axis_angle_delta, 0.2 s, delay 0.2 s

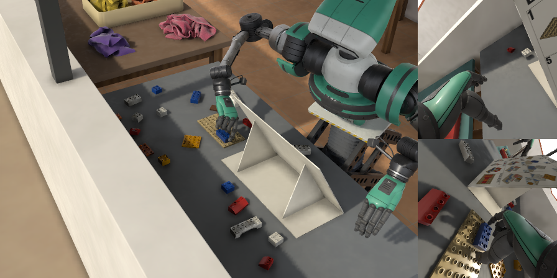R 383 -289 30, 29 -7 -95, 25 97 1, 50, tips 15 3 124, 15 92 125, 6 43 73, -10 40 63, -22 40 57. L 473 364 147, 0 1 -100, -100 0 0, 96, tips 15 12 123, 21 -106 124, 4 -106 125, -13 -107 122, -28 -104 102. Base. Camera 1455 724 1189, -54 -56 -63, -72 70 0

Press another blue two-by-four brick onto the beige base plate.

right position: -2.0 -5.2 4.0; rotation: 0.16 0.36 -0.92 8.7; gripper: 5.0; thumb: 0.0 -0.1 0.0; index: 0.0 -0.1 0.0; middle: 0.0 0.0 0.1; ring: 0.0 0.0 0.3; little: 0.0 0.0 0.1
left position: 0.0 0.0 0.0
base: 0.0 0.0 0.0
